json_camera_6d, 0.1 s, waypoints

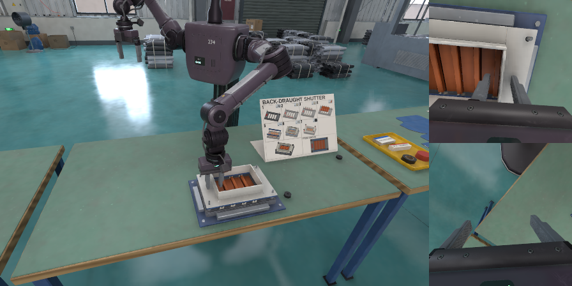R -401 -406 1051, -3 84 54, 87 29 -41, 110. L -1 155 828, -2 84 54, -97 12 -23, 38. Base. Camera 1449, 3 -84 -54
{"right": {"position": [-0.401, -0.406, 1.051], "rotation": [0.498, -0.457, 0.737, 0.867, 0.290, -0.406], "gripper": 0.110}, "left": {"position": [-0.001, 0.155, 0.828], "rotation": [0.261, 0.527, -0.809, -0.965, 0.121, -0.232], "gripper": 0.038}, "base": [0.000, 0.000, 0.000]}

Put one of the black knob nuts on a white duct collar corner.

{"right": {"position": [-0.401, -0.406, 1.051], "rotation": [0.498, -0.456, 0.737, 0.867, 0.290, -0.406], "gripper": 0.110}, "left": {"position": [0.002, 0.127, 0.810], "rotation": [0.259, 0.529, -0.808, -0.966, 0.118, -0.232], "gripper": 0.038}, "base": [0.000, -0.001, 0.000]}
